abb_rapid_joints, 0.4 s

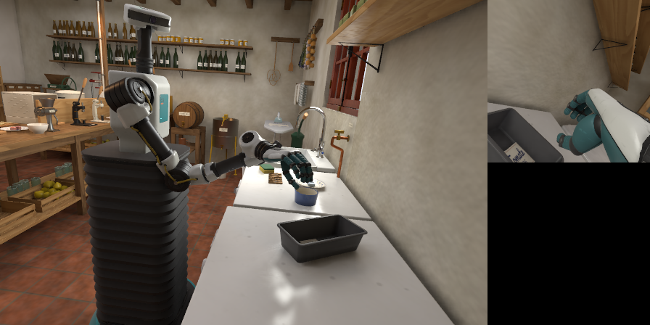R joints 27 -11 91 -63 -55 46, 612 -281 201, 50 -44 -75, 56 -49 67, 36, tips 15 21 124, 22 73 126, 4 73 125, -12 73 121, -27 75 109. Torso joints 364. Camera 500 -1044 452, -8 96 -26, 99 10 7
MoveAbsJ [26.9,-10.7,91.4,-62.9,-55.0,46.0], vmax, fine, tool0;
g_MoveTo 36.3;
Set_thumb [15.3,21.4,124.5];
Set_index [21.5,72.7,125.7];
Set_middle [3.5,72.8,124.9];
Set_ring [-12.3,73.1,121.3];
Set_little [-27.5,75.2,109.0];
Set_torso [364.3];

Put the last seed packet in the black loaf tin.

Stop;
